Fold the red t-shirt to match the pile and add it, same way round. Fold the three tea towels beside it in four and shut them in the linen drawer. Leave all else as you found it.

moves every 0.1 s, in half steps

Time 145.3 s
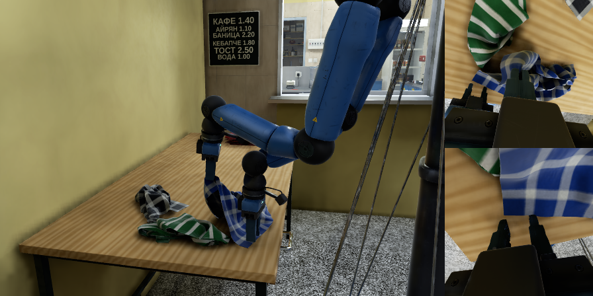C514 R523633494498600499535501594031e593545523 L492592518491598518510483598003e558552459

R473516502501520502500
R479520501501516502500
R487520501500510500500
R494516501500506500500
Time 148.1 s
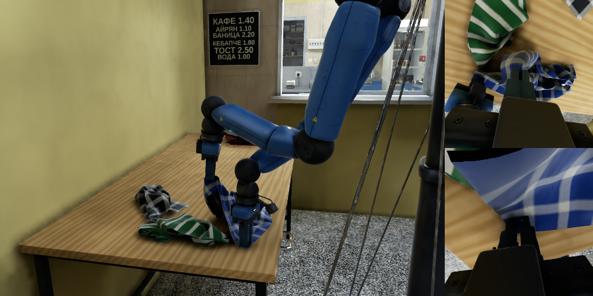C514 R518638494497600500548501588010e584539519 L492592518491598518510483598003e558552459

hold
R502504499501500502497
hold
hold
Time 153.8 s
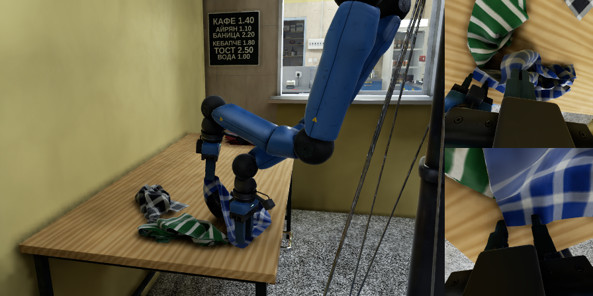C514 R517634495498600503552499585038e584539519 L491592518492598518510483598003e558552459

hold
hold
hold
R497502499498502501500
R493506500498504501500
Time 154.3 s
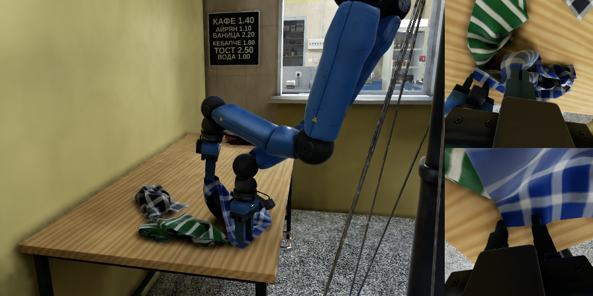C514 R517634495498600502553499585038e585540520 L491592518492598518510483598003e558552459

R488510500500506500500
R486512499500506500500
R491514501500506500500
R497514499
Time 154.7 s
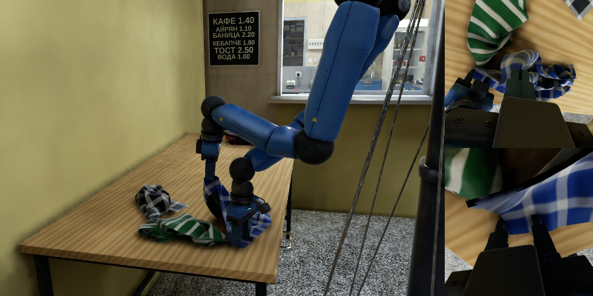C514 R515637495498600502557499582038e579535518 L491592518492598518510483598003e558552459

R500510500
R502506499
R503506501
hold
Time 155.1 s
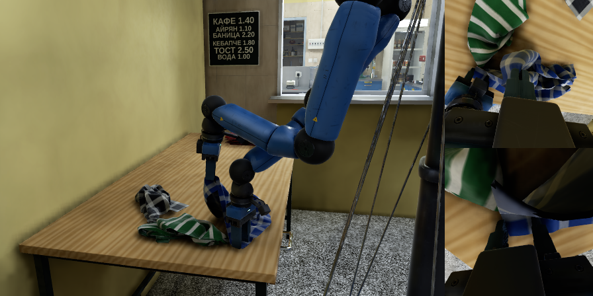C514 R515638495498600502557500582038e576533517 L492592518491598518510483598003e558552459

hold
hold
R503506501502500499497
hold
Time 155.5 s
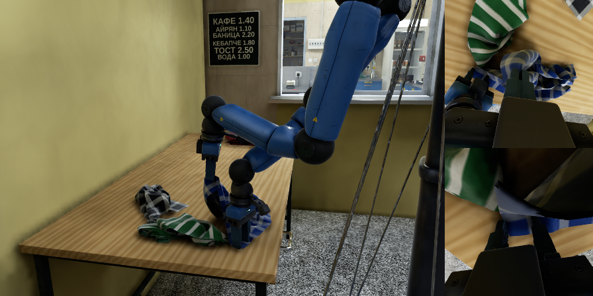C514 R515638495498600503557499582037e576532517 L492592518491598518510483598003e558552459

hold
hold
R504506502500500500497
hold
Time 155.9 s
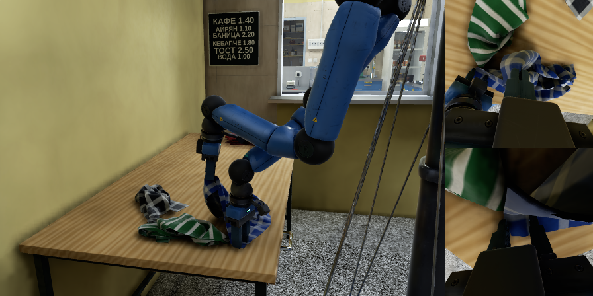C514 R514638495498600502557499582032e575532517 L492592518491598518510483598003e558552459

R507506503502500499497
hold
R504506502500500500497
hold
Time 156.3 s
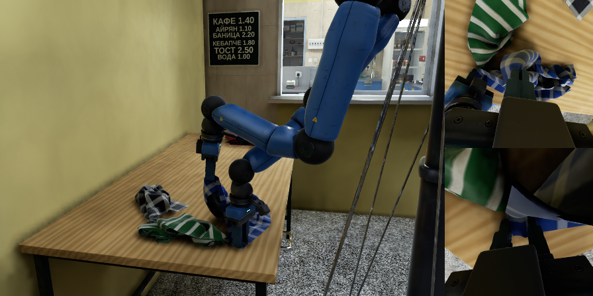C514 R514638495498600502557500582027e576532517 L492592518491598518510483598003e558552459

R507506503502500499497
hold
R504506502500500500497
hold
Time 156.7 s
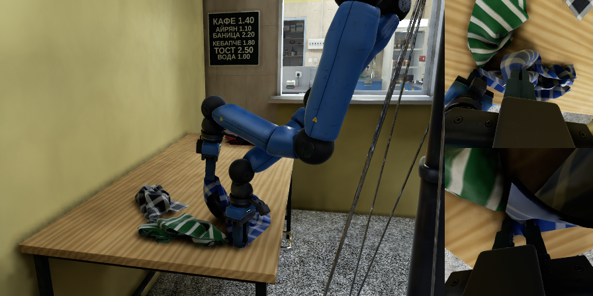C514 R514638495498600502557499582022e576532517 L492592518491598518510483598003e558552459

R504506502502500499497
hold
R504506502500500500497
hold
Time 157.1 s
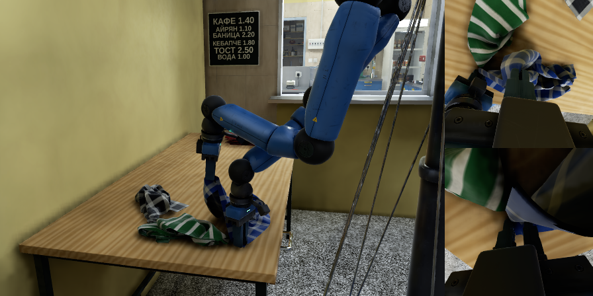C514 R514638495498600502557499582017e575532516 L492592518491598518510483598003e558552459

R507506503500500500497
hold
R504506502502500499497
hold
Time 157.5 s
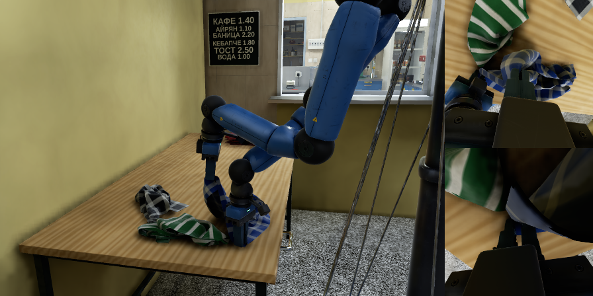C514 R515638495498600503557499582012e575532516 L492592518491598518510483598003e558552459

R504506502500500500497
hold
R505506501500500500497
hold
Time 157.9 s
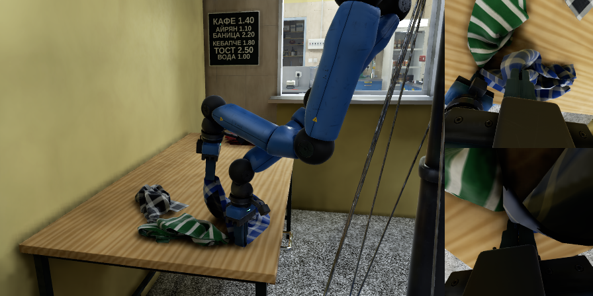C514 R515638495498600502557499582006e576532517 L492592518491598518510483598003e558552459

hold
R503506501500500500497
hold
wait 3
R503506501500500500507
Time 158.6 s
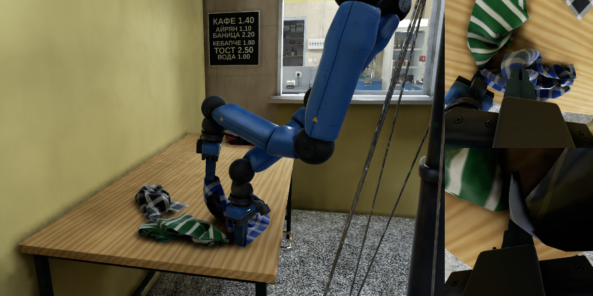C514 R515638495498600502557499582003e576532517 L492592518491598518510483598003e558552459

R505504501500498500492 L498500501500502500500
R509502504 L497502502
R518498510500494500500 L493502507498502504500
R527490517498490501500 L489500513494504506500
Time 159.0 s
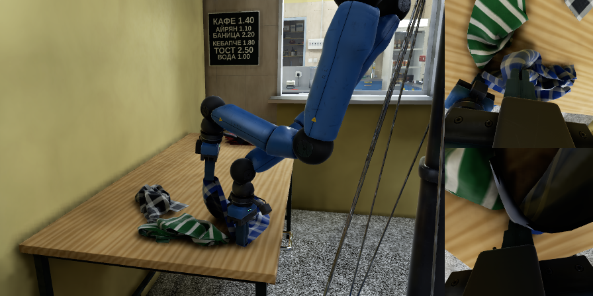C514 R516638496498600502555499584002e581537519 L491593518491598517511484598003e558552460

R531480523497488502500 L489500516494504506500
R534474529497488502500 L488500519495504508500
R533468531498488501500 L488500519495504508500
R531464535498486501500 L485498518
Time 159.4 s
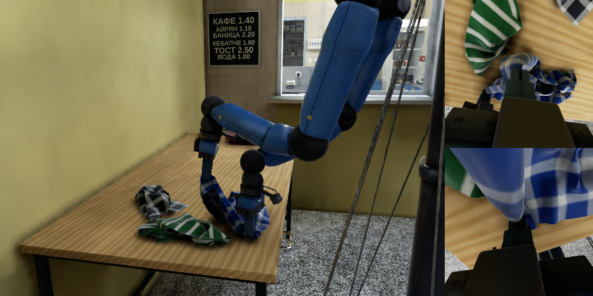C514 R523632502496600500547502588002e596547526 L488593522486598513515489598003e555551463

R528458539499484503500 L484496519499502503500
R530452545501484502500 L485494521
R530446549501484502500 L485492526
R531440551502484503500 L487490524
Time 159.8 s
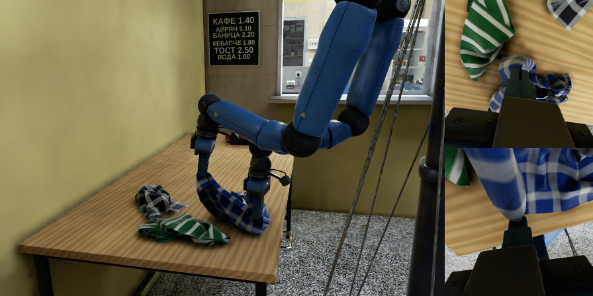C514 R529622511495600499537503593002e609551532 L484592527485598513516489598003e552549467

R529436555502484503500 L487486524
R526432554502484503500 L489484523503500501500
R522430552503484505500 L489482521504498502500
R517428551504484507500 L489480516504496502500
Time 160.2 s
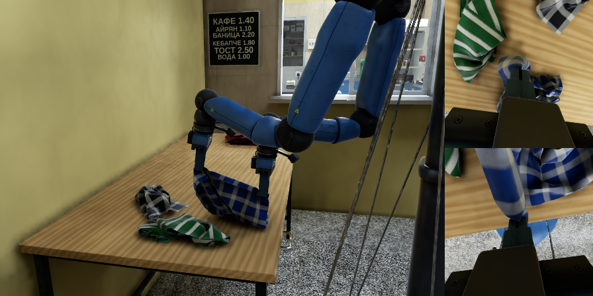C514 R535607523491600499525503597002e619554536 L482589532484598514515488598003e549547471

R510428550506484510500 L489474513507492503500
R506426552508482516500 L493466511509490504500
R504420552509482518500 L495456510510488505500
R501418551510482520500 L495448510510486505500
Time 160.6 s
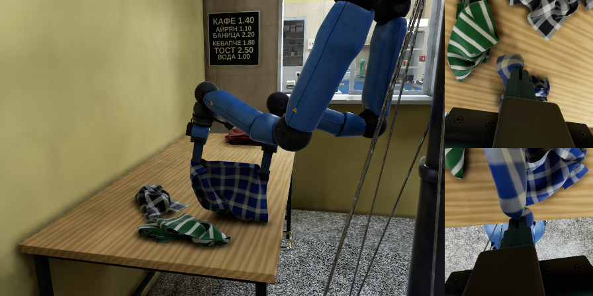C514 R536591534480598502513501599002e625554538 L480581535480596519508482598003e548547472

R498416550511482519500 L495440510512486504500
R494414548510482517500 L494434509513486506500
R492414547509482518500 L492432510511486507500
R489414547510482520500 L490432511510486505500
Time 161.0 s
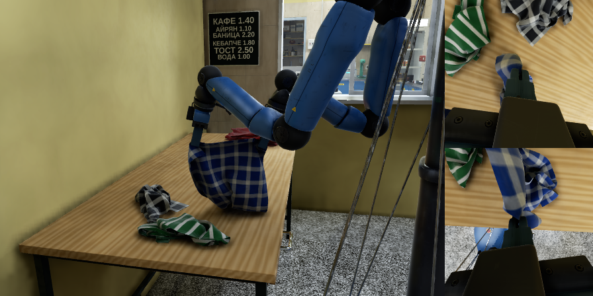C514 R535572545465594505499494600002e626554538 L479567537474593525499474596003e547546473

R489416544511484519500 L489430513510488505500
R490416541511488519500 L488430515510490505500
R489416540513490518500 L487430517510490505500
R486414539516492518500 L485426518512490504500
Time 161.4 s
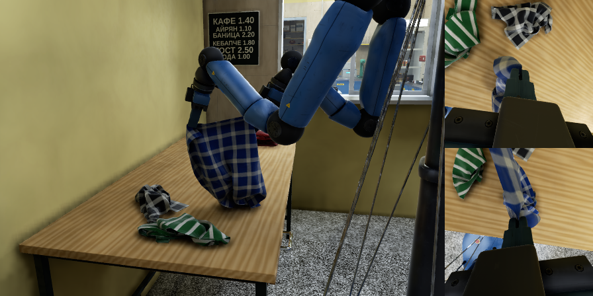C514 R532553554451587509490485598002e621554540 L477552541469590530492466594003e543543477

R484414538514494519500 L483422522512490504500
R481414538514494519500 L481420523512490504500
R480414536516494518500 L481418526510490505500
R480418533516494518500 L482420525509492504500
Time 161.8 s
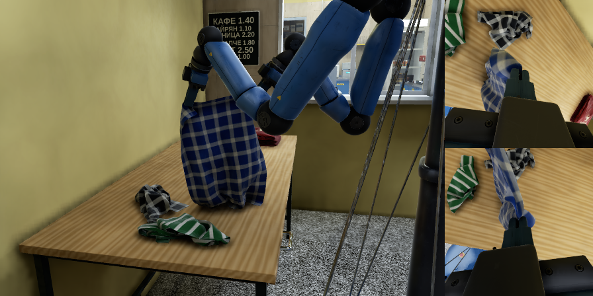C514 R528534562439578515487472595002e611552543 L473534546464586536486457589003e537537484

R482430528512496516500 L486430523509492504500
R487452517507498512500 L489452516507494503500
R493472507504498507500 L491472508
L497488502
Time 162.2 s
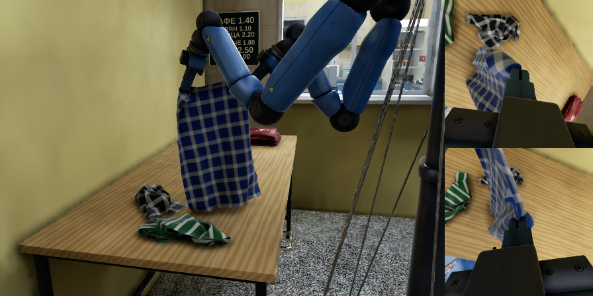C514 R525523567432571518488465593002e605550545 L471523550462584538483453587003e533532489

hold
R502500499
hold
hold
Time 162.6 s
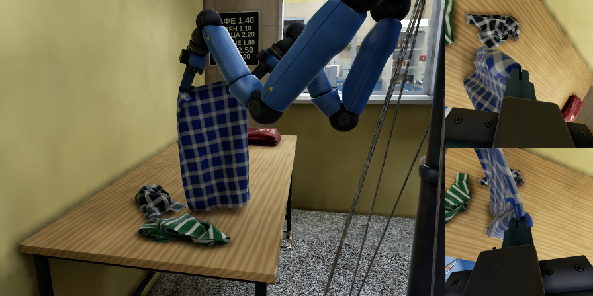C514 R525523567432571518488464593002e604550545 L471523550462584538483453587003e532532489

hold
hold
hold
hold
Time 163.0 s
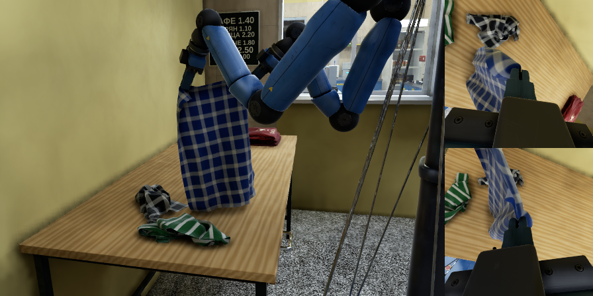C514 R525523567432571518488464593002e604550545 L471523550462584538483453587003e532532489

hold
hold
hold
hold
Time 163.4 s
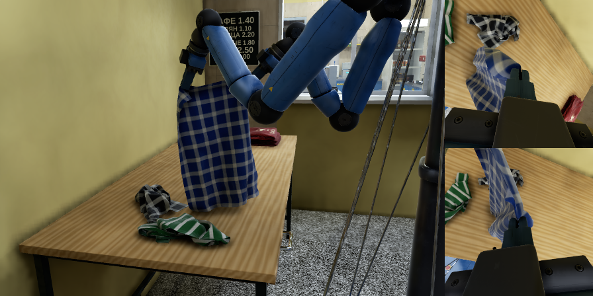C514 R525523567432571518488464593002e604550545 L471523550462584538483453587003e532532489

hold
hold
hold
hold
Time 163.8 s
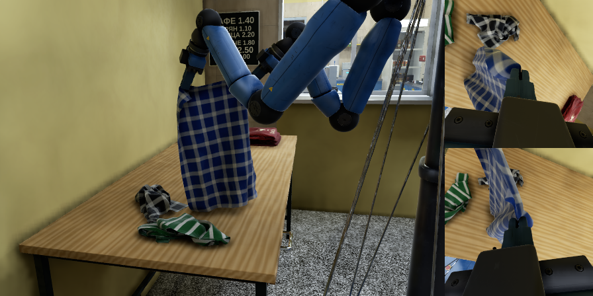C514 R525523567432571518488464593002e604550545 L471523550462584538483453587003e532532489

hold
hold
hold
hold
